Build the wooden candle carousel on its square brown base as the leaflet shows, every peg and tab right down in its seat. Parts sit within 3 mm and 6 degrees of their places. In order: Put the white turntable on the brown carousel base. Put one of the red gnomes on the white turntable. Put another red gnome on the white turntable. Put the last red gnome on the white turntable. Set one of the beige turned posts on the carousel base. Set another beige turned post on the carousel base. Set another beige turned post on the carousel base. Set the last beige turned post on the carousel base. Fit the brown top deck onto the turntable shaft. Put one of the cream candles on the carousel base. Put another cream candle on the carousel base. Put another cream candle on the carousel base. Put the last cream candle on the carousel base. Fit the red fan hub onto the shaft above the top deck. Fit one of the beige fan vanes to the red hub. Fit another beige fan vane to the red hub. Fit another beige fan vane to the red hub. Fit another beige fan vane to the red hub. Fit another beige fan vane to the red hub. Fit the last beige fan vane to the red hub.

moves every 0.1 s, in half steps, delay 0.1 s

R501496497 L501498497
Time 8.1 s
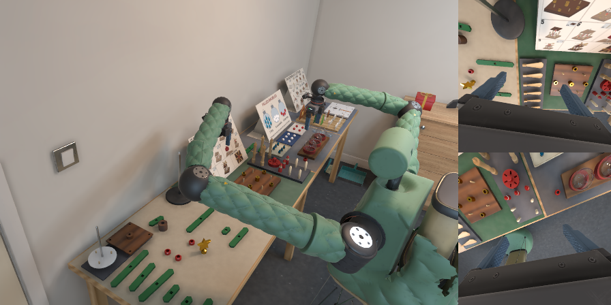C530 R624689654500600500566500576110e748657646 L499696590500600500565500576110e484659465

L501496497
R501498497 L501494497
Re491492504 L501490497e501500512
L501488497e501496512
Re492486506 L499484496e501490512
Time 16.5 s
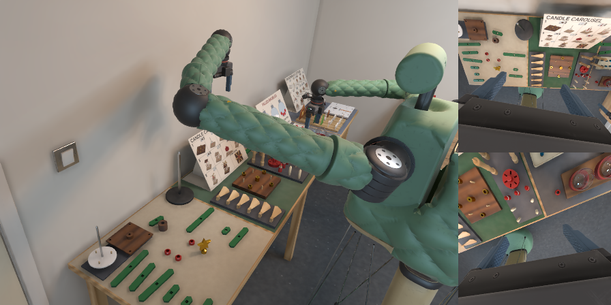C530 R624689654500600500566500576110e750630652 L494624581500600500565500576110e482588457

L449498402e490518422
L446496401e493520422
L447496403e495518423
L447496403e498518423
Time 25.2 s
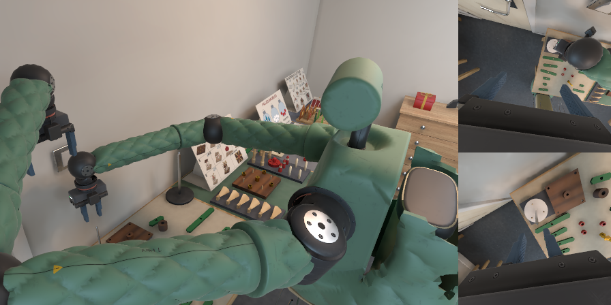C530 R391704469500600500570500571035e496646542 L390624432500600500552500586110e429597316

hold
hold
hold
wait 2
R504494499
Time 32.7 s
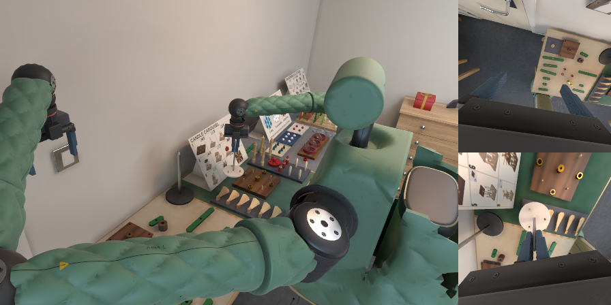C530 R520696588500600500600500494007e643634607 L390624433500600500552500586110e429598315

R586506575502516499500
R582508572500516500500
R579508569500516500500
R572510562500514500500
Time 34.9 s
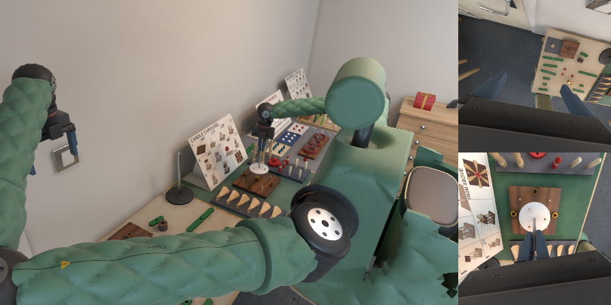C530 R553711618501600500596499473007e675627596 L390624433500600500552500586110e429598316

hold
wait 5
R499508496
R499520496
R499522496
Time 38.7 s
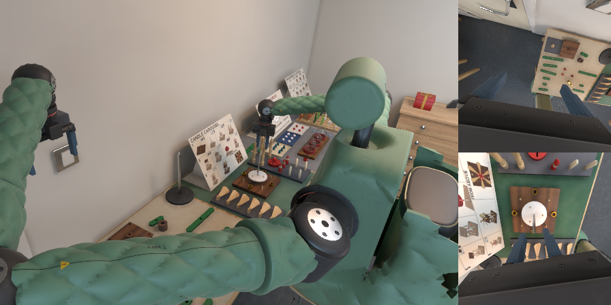C530 R555707620500600499596499473034e678625594 L390624433500600500552500586110e429598316

R551514535492500503500
R563526546492500503500e521498488 Le494502512
R574538554492500503500e521502488
R577546559491500504500
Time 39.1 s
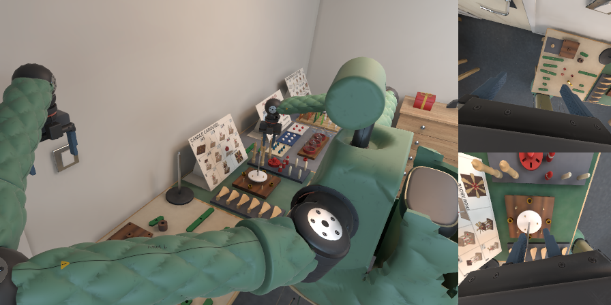C530 R565710627499600494596499473034e682623592 L390624433500600500552500586110e429598316

R578554556490500502500
R567552548492500503500
R558552542494500502500
R551548535494500502500
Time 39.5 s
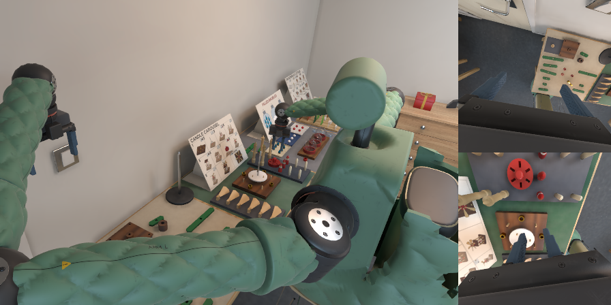C530 R580721639497599487596500473034e686622589 L390624433500600500552500586110e429598316

R537546525
R527544518498500501500
R516544509
R507540503
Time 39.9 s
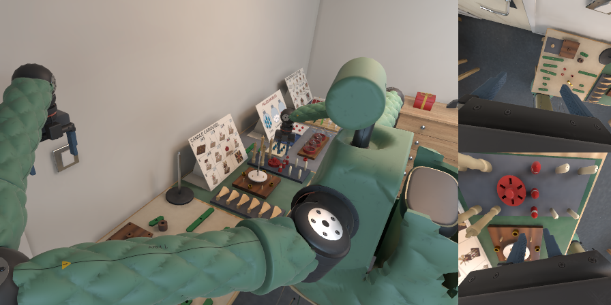C530 R588732645496599484596500473034e686623589 L390624433500600500552500586110e429598316

R502532499500500500500
R501522497
R501510497
hold
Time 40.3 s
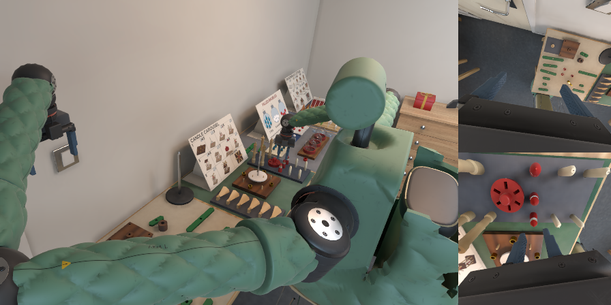C530 R589739646495598483596500473034e683625591 L390624433500600500552500586110e429598316

hold
hold
hold
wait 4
R501512497
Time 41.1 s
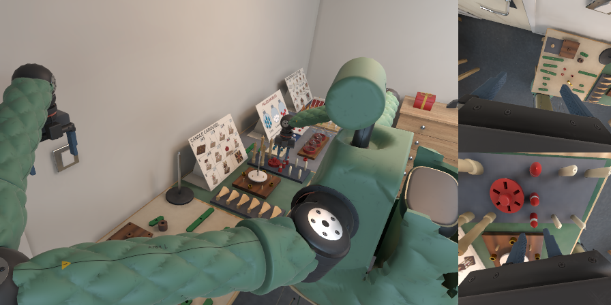C530 R589740646495598483596500473034e683625591 L390624433500600500552500586110e429598316

R501528497
R501540497
R502540499
R501536497
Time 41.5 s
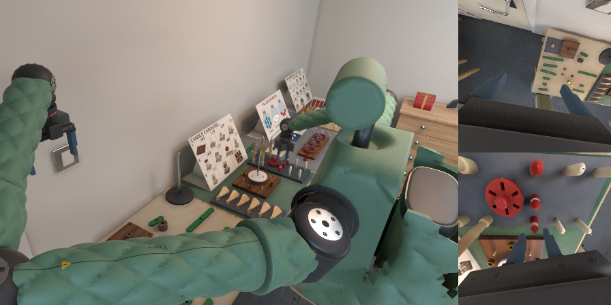C530 R589747646495598483596500473034e681626592 L390624433500600500552500586110e429598316

R501528497
R502524496
R502518496
R501508497
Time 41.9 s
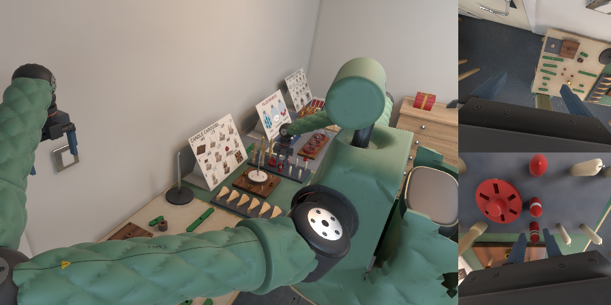C530 R589753646495598483596500473034e678628594 L390624433500600500552500586110e429598316

hold
hold
R501496497500500500466
hold
hold
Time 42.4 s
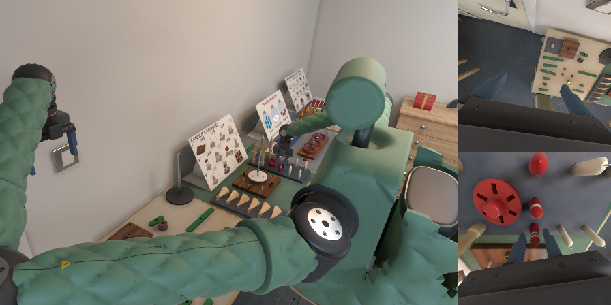C530 R589754646495598483596500473034e678629594 L390624433500600500552500586110e429598316

hold
hold
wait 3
R502488499
R502480499
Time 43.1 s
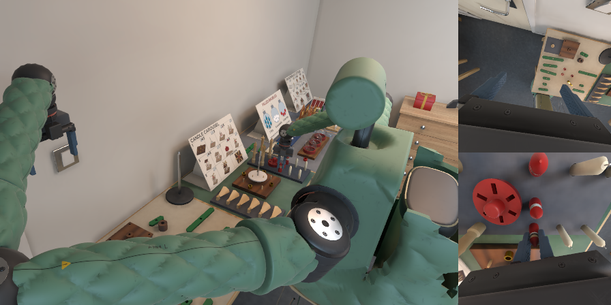C530 R589754646495598483596500473017e678629594 L390624433500600500552500586110e429598316

R501474497
R501472497
R501458497
R501440497
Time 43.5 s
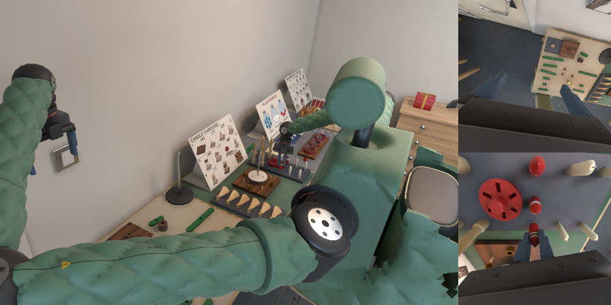C530 R589749646495598483596500473017e679627593 L390624433500600500552500586110e429598316

R497418495
R490402492
R473394485
R457396476e503502498 Le493500515
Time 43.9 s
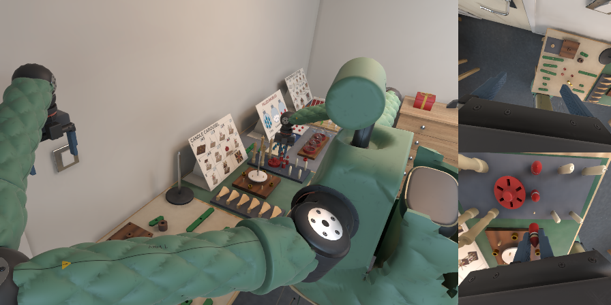C530 R587733645495598483596500473017e684623590 L390624433500600500552500586110e429598316

R442404469
R433406466
R432418465
R433432463
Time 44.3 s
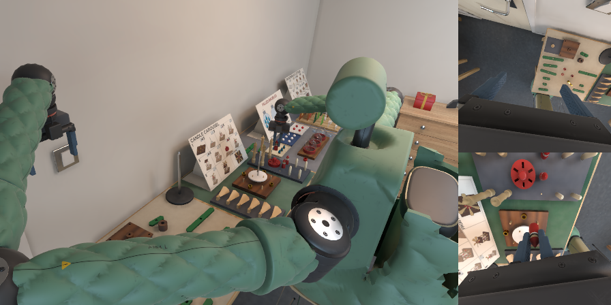C530 R575713639496598483596500473017e685623590 L390624433500600500552500586110e429598316

R436442467
R444452468
R449464472500502500500
R457474476
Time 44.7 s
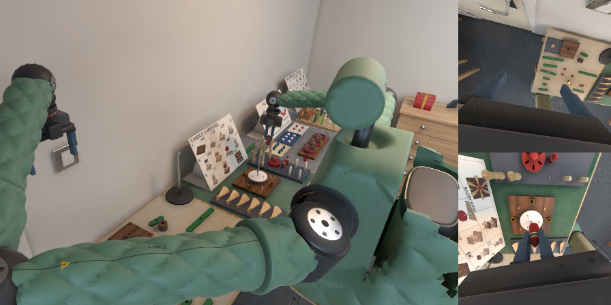C530 R562703633496598483596500473017e680624593 L390624433500600500552500586110e429598316

R465486481
R470496482
R481512486
R490526492
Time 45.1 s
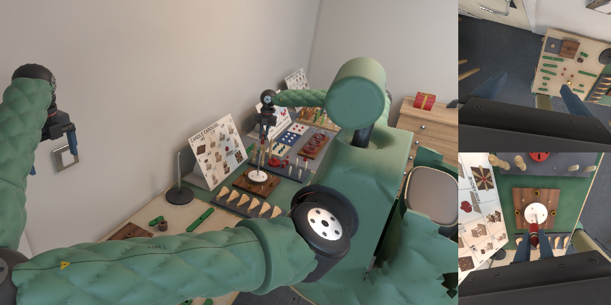C530 R555701630496598483596500472017e676626595 L390624433500600500552500586110e429598316

R497546495
R501562497
R501578497
R502586499
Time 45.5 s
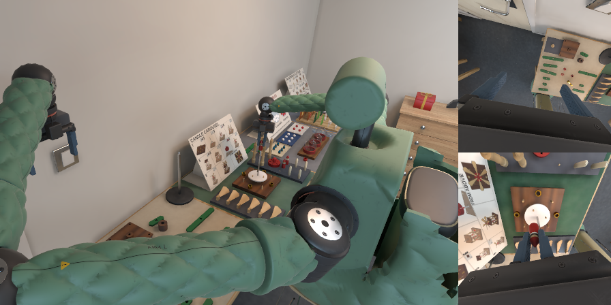C530 R554712629496598483596499472017e673627597 L390624433500600500552500586110e429598316

R501580497
R502574496
R501560497
R501548497
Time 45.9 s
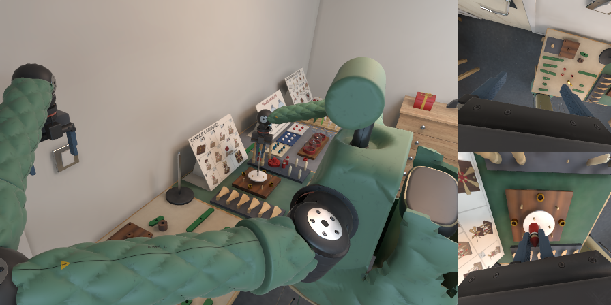C530 R554729629496598483596499472017e670631598 L390624433500600500552500586110e429598316

R501532497
R501522497
R502510499
hold
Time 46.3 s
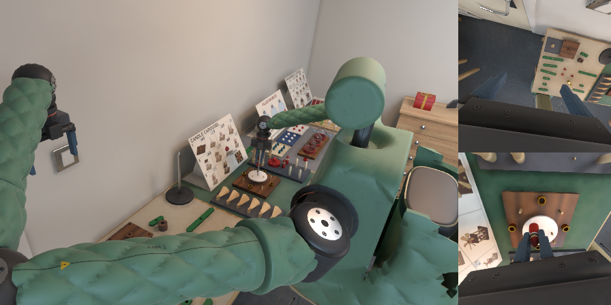C530 R554737629496598483596500472017e667633599 L390624433500600500552500586110e429598316

hold
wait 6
R497502485
R496508476
R497514478
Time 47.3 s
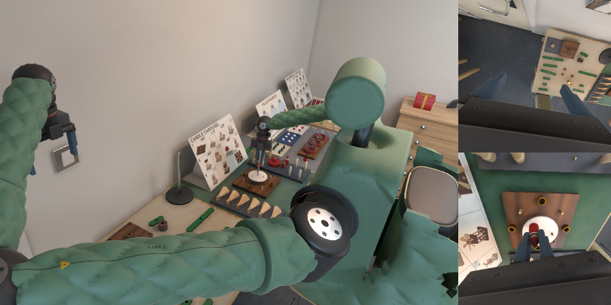C530 R554737628496598483596500472017e667633599 L390624433500600500552500586110e429598316

R500516490
R501514497e480506509
R502512499
R500508500
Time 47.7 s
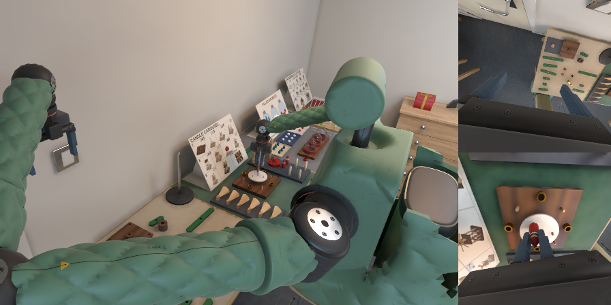C530 R554741626496598483596499472017e666634600 L390624433500600500552500586110e429598316

R502510496
R501510497
R501512497
R501506497
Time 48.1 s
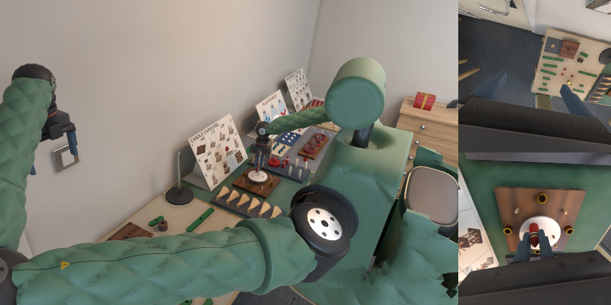C530 R554744626495598483596500472017e665634600 L390624433500600500552500586110e429598316

hold
hold
R501500497500500500511
hold
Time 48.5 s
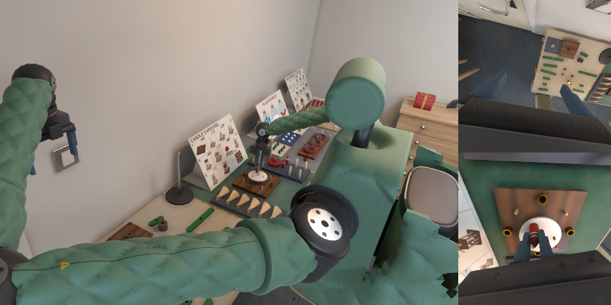C530 R554745626495598483596500472017e665634600 L390624433500600500552500586110e429598316

hold
hold
hold
hold
R501476497
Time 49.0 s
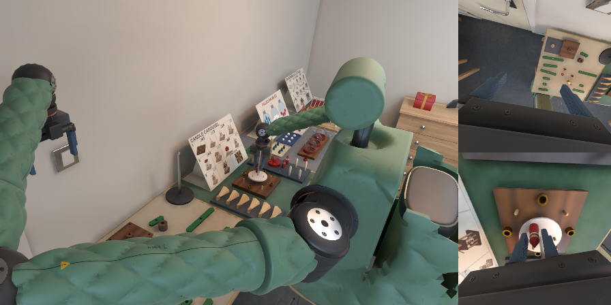C530 R554745626496598483596500472028e665635600 L390624433500600500552500586110e429598316

R501456497
R501442497
R502440496
R502434496
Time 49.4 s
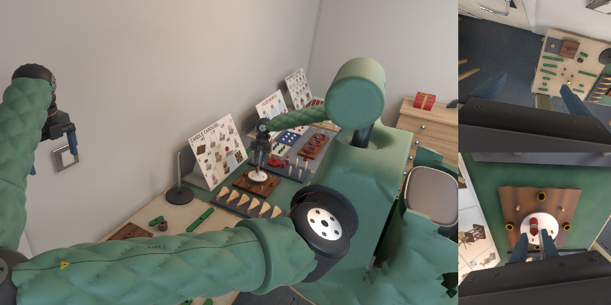C530 R554737626495598483596500472028e667633599 L390624433500600500552500586110e429598316

R501428497
R501422497
R501420497
R501424497
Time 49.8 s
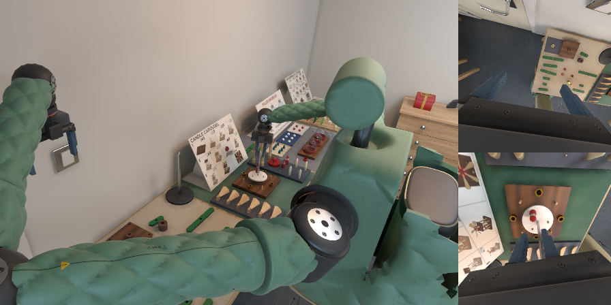C530 R554723626495598483596500472028e671630598 L390624433500600500552500586110e429598316

R502434499
R502450499
R506460501500498500506
R512480506504496499500
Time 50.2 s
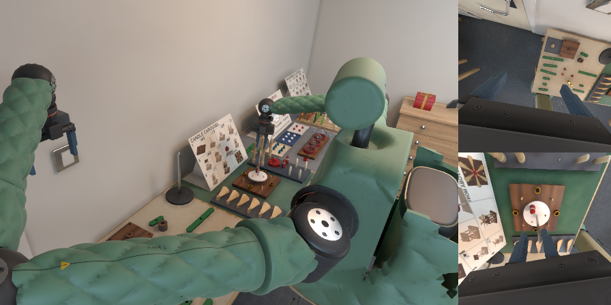C530 R554711626495598483596500472028e674627596 L390624433500600500552500586110e429598316

R522494514508496497500
R535508522514494495500
R550516534518490495500
R566526547524488496500
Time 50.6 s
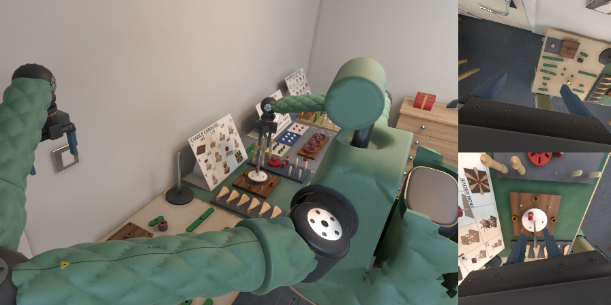C530 R560711631499600492597499477034e678626594 L390624433500600500552500586110e429598316

R579536557528486495500
R588542563531484496500
R586544562531484496500
R584544561529486497500e527494483
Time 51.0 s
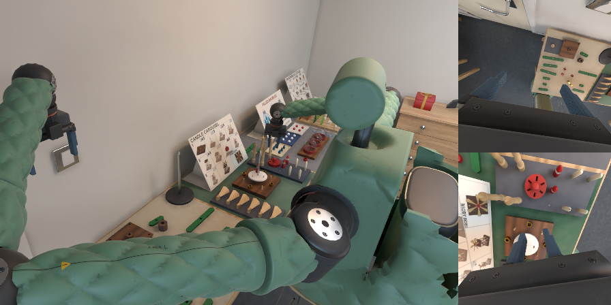C530 R578720644502599512599500488034e686622589 L390624433500600500552500586110e429598316

R571540553526488499500e523498487
R562534547523488498500
R554530540520490498500
R545532530516492499500
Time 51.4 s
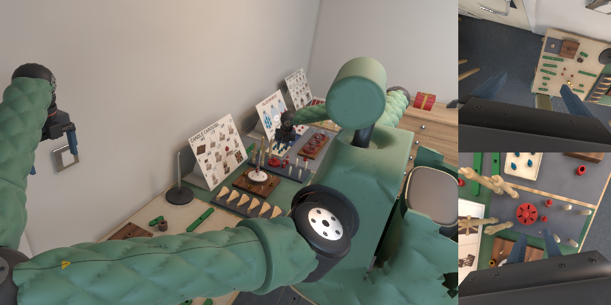C530 R590728654501596527600500496034e690621586 L390624433500600500552500586110e429598316

R533526523514494500500
R521530512
R509534503
R502530499
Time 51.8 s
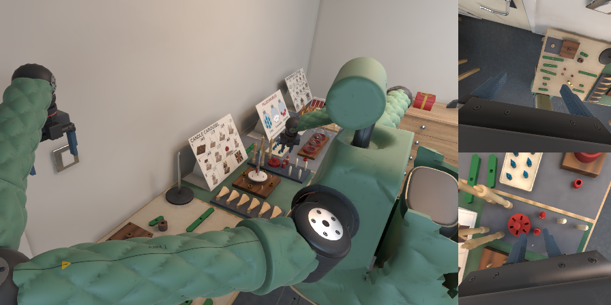C530 R596735659501594534600500499034e692620585 L390624433500600500552500586110e429598316

R501522497
R501510497
hold
hold
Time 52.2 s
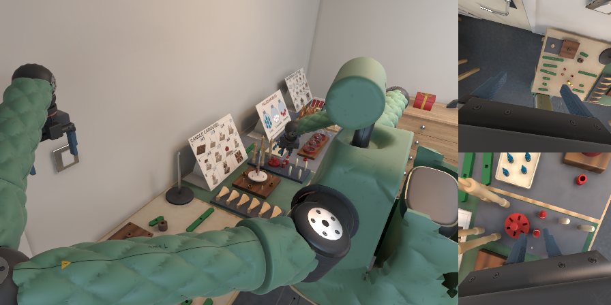C530 R596740659501594534600500499034e690621587 L390624433500600500552500586110e429598316

R501494497
hold
hold
hold
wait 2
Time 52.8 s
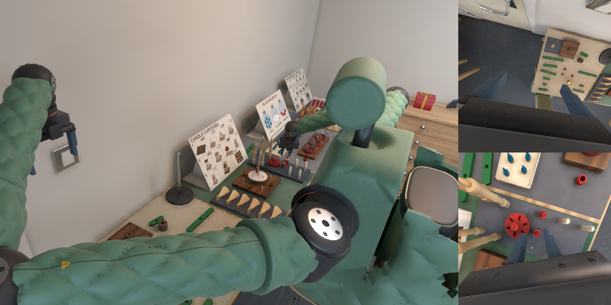C530 R596739659501594534600500499034e690621587 L390624433500600500552500586110e429598316

R501512497
R502530499
R502542499
R501540497
R499536496
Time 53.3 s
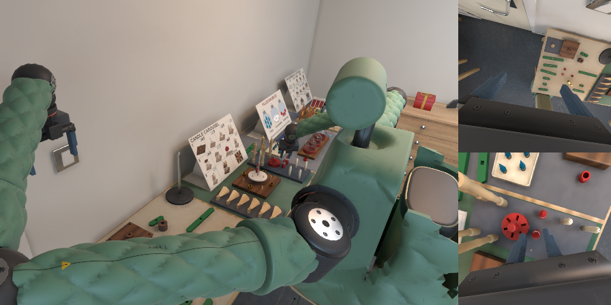C530 R596745659501594534600500499034e687622588 L390624433500600500552500586110e429598316

R501530497
R501524497
R501520497
hold
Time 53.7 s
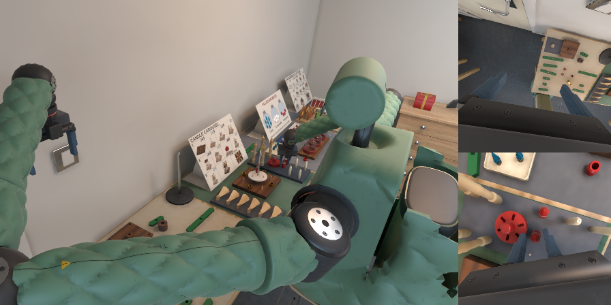C530 R596752659501594534600500499034e684625590 L390624433500600500552500586110e429598316

R501500497
hold
R501496497498500501466
hold
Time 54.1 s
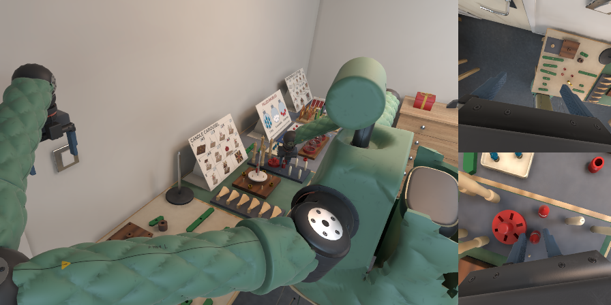C530 R596754659501594534600500499034e684625591 L390624433500600500552500586110e429598316

R502496499
hold
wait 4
R501488497
R501480497
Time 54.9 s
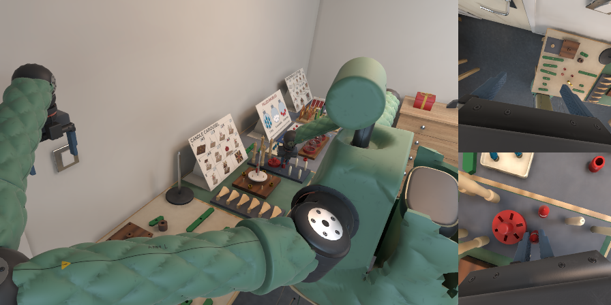C530 R596754659500594533600500499017e684625591 L390624433500600500552500586110e429598316

R501474497
R501472497
R501456497
R501440497
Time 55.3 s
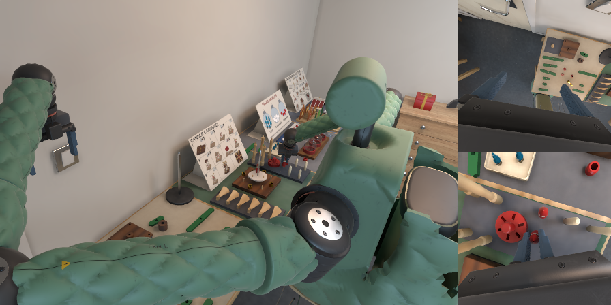C530 R596750659500594533600500499017e685624590 L390624433500600500552500586110e429598316

R497424495e521492488
R492416488502504499500e520496486
R471416472500516500500
R452422455500526500500
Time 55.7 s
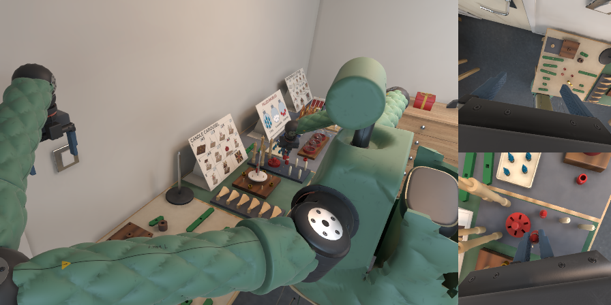C530 R595737658500594534600500498017e691621586 L390624433500600500552500586110e429598316

R437428444500530500500
R433430439500532500500
R432428437500534500500
R431430436500534500500
